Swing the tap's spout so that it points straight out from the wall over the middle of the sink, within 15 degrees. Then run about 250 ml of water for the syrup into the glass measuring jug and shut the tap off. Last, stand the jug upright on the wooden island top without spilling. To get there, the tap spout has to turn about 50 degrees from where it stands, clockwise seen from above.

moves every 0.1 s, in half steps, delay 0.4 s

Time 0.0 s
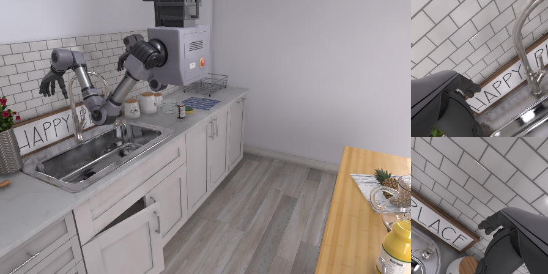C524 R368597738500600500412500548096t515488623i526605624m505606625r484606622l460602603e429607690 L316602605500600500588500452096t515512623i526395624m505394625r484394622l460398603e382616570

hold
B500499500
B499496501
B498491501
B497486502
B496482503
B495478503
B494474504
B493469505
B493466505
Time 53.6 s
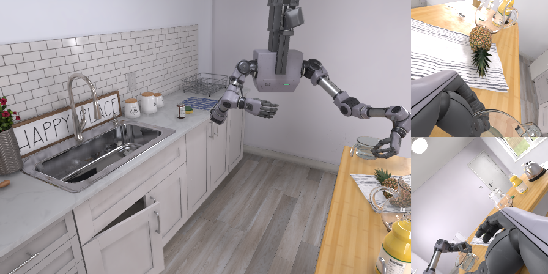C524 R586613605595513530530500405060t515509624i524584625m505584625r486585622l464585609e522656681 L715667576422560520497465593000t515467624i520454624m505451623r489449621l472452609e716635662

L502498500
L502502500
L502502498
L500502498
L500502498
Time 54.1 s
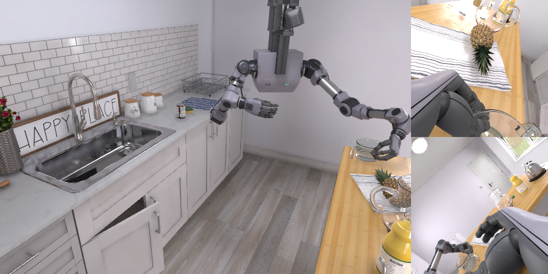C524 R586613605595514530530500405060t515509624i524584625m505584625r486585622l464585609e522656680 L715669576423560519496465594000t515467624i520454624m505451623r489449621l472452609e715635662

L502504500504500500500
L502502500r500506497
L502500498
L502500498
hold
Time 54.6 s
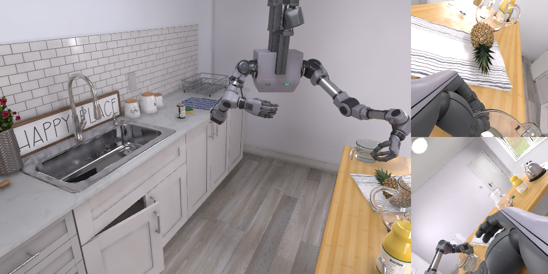C524 R586613605595514530530500405060t515509624i524584625m505584625r486585622l464585609e522656680 L715670576423560519496465594000t515467624i520454624m505451623r489449621l472452609e715635662

hold
hold
L500500500500500500500t504487496i500505498m500508495r500503498
Lt500499500i500501500m500501500r500501500
L502498500t500501500i500499500m500499500r500499500l500499500
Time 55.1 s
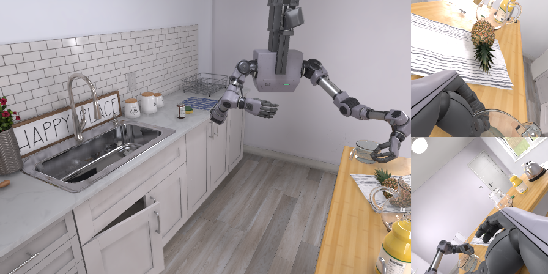C524 R586613605595514530530500405060t515509624i524584625m505584625r486585622l464585609e522656680 L715672576423560520496464593000t515467624i520454624m505451623r489449621l472452609e715635662

Li500499500m500499500r500499500
Lt501501499i500496501m500499499r500499500l500498500
Lt501501500i500497501m500499500r500498500l500498500
Lt501504500i501493500m500495500r500495500l499496500
Lt500507500i501484500m500488501r499493499l497485501
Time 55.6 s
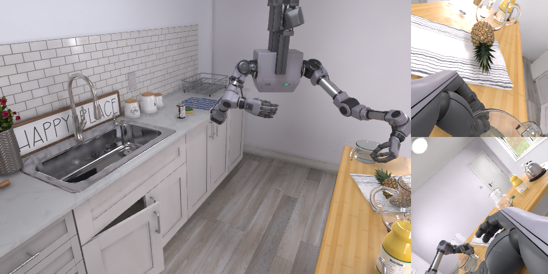C524 R586613605595514530530500405060t515509624i524584625m505584625r486585622l464585609e522656680 L715672576423560519496465594002t515468624i520453624m505450624r489448621l472452609e715635662

Lt500509500i502478498m500485501r499489500l497484501
Lt500510500i501484500m500485501r499486501l496483500
Lt500511501i501485501m500486501r499484501
Lt500511501i501488502m500487501r499487500l497488499
Lt500512501i501487501m500488501r499487500l497488500
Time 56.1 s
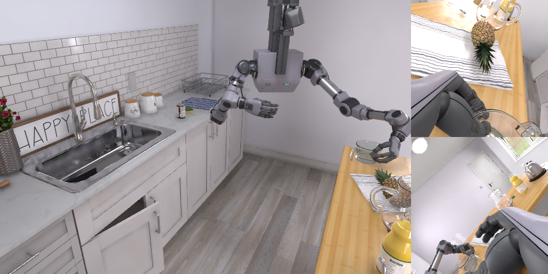C524 R586613605595513530530500405060t515509624i524584625m505584625r486585622l464585609e522656680 L715671576423560520496464593011t515472624i521448625m505444624r488444621l471446610e715635662

Lt500510500i501490500m500490500r499489500l497487500
Lt500506500
Lt500501500
Lt500498500i500499500
hold
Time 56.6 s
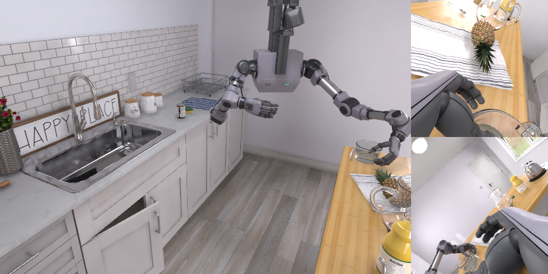C524 R586613605595513530530500405060t515509624i524584625m505584625r486585622l464585609e522656680 L715671576423560520496464593051t515488625i523422626m505422625r487423622l466424610e715635662

hold
Lt500499500
hold
hold
hold
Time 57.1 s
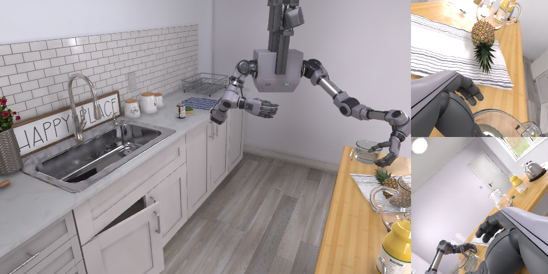C524 R586613605595514530530500405060t515509624i524584625m505584625r486585622l464585609e522656680 L715671576423560520496464593061t515492625i524416625m505416625r486416622l464415610e715635662

hold
L500496500
L502492500
L506482501
L512470499
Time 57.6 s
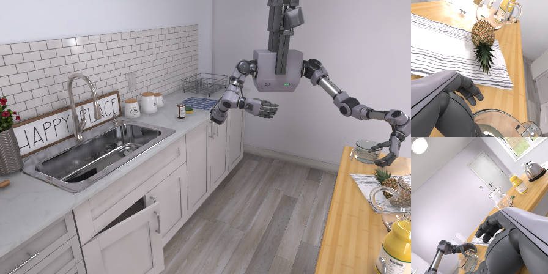C524 R586613605595514530530500405060t515509624i524584625m505584625r486585622l464585609e522656680 L715671576423560520496464593060t515491625i524416625m505416625r486416622l464415610e715635662

L518458500
L522450502
L531446509
L542442520
L550448527
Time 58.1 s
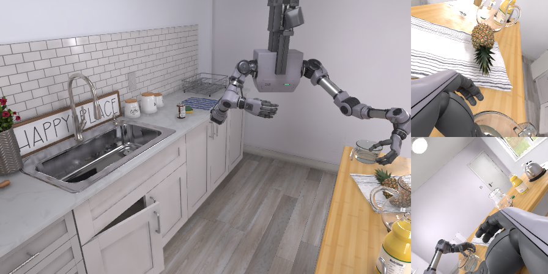C524 R586613605595514530530500405060t515509624i524584625m505584625r486585622l464585609e522656680 L716668576423560520496464593060t515491625i524416625m505416625r486416622l464415610e716633662

L550458529
L544468526
L536472523
L525482516
L517488512
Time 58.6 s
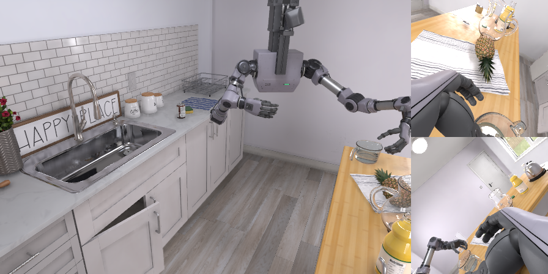C524 R586613605595513530530500405060t515509624i524584625m505584625r486585622l464585609e522656680 L726653579423560520496464593060t515491625i524416625m505416625r486416622l464415610e723628663

L510494505
L504498502
hold
hold
hold
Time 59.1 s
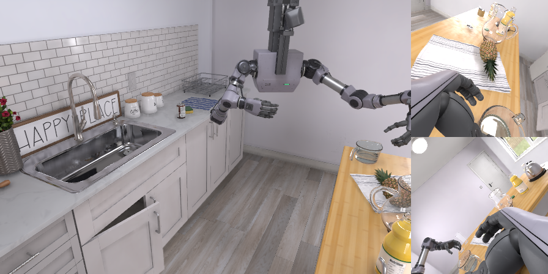C524 R586613605595514530530500405060t515509624i524584625m505584625r486585622l464585609e522656680 L735647585423560520496464593060t515491625i524416625m505416625r486416622l464415610e728624666

hold
hold
hold
L500502500
hold
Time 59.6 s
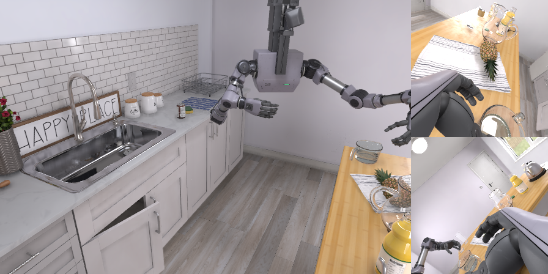C524 R586613605595514530530500405060t515509624i524584625m505584625r486585622l464585609e522656680 L735646585423560520496464593060t515491625i524416625m505416625r486416622l464415610e728624666

hold
hold
hold
hold
hold
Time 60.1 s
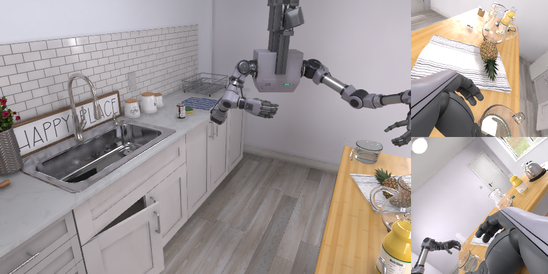C524 R586613605595513530530500405060t515509624i524584625m505584625r486585622l464585609e522656680 L735647585423560520496464593060t515491625i524416625m505416625r486416622l464415610e728624666

hold
hold
hold
hold
hold
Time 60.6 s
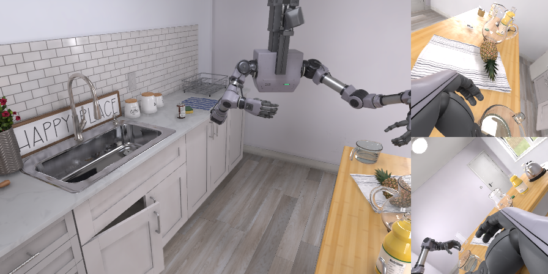C524 R586613605595513530530500405060t515509624i524584625m505584625r486585622l464585609e522656680 L735647585423560520496464593060t515491625i524416625m505416625r486416622l464415610e728624666

hold
hold
hold
hold
hold
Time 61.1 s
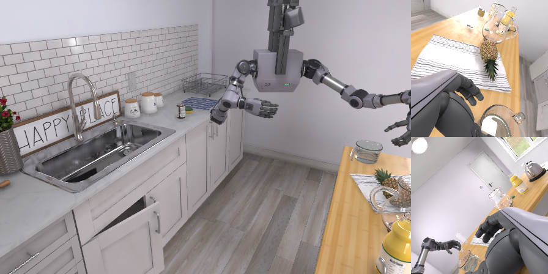C524 R586613605595514530530500405060t515509624i524584625m505584625r486585622l464585609e522656680 L735647585423560520496464593060t515491625i524416625m505416625r486416622l464415610e728624666

hold
hold
hold
hold
hold
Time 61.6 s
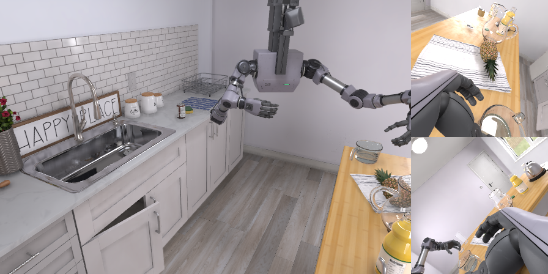C524 R586613605595514530530500405060t515509624i524584625m505584625r486585622l464585609e522656680 L735647585423560520496464593060t515491625i524416625m505416625r486416622l464415610e728624666

done
